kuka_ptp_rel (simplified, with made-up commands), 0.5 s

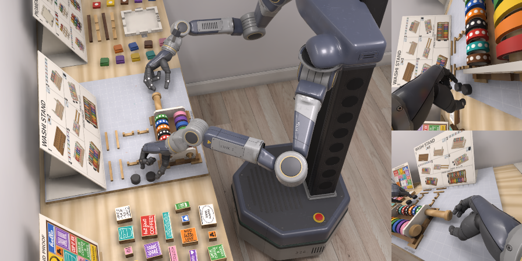R joints 57 30 -63 84 75 -55 10, 541 -112 52, -5 81 -58, 100 6 0, 30, tips 15 24 124, 24 69 125, 7 69 125, -10 40 66, -21 39 60. L joints 58 63 -88 88 43 -46 -20, 607 265 54, 39 37 -85, -69 73 0, 30, tips 15 -15 124, 15 -78 125, 6 -44 74, -10 -40 66, -21 -39 60. Torso joints 545. Base. Camera 578 1303 1476, -8 -64 -77, -99 14 -2

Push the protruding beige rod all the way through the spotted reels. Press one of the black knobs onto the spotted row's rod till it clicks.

R: PTP_REL {A1 0.41, A2 -0.86, A3 -0.21, A4 -0.42, A5 0.48, A6 0.55, A7 -1.25}
R: GRIP(29.8)
L: PTP_REL {A1 0.01, A2 0.05, A3 0.03, A4 -0.05, A5 0.10, A6 0.01, A7 -0.09}
L: GRIP(30.7)
